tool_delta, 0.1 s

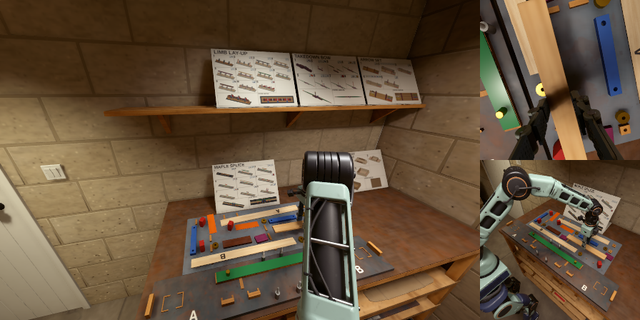R 308 585 609, 0 100 4, -22 -4 97, 37. Base. Camera 691, 0 39 92, 100 0 0

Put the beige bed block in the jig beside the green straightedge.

R540465489495500499490 B500500500
